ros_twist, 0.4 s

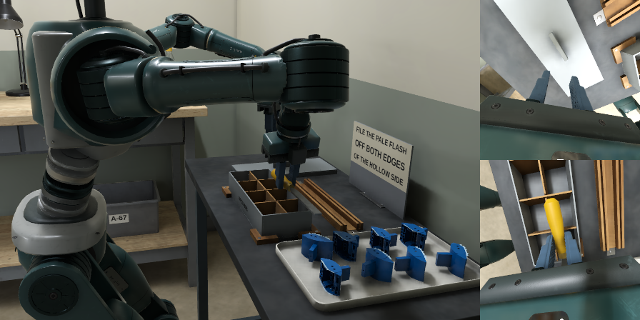R 402 -76 106, 4 30 -95, 100 4 6, 18. L 505 294 120, 2 -1 -100, -72 -70 -1, 36. Base. Camera 42 -955 451, 27 92 -30, 96 -28 1

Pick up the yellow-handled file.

right_twist: {linear: {x: 0.134, y: 0.227, z: 0.008}, angular: {x: 0.03, y: -0.08, z: -0.03}}
right_gripper: {position: 0.000}
left_twist: {linear: {x: 0.000, y: 0.000, z: 0.000}, angular: {x: 0.00, y: 0.00, z: 0.00}}
left_gripper: {position: 0.036}
cmd_vel: {linear: {x: 0.000, y: 0.000}, angular: {z: 0.000}}
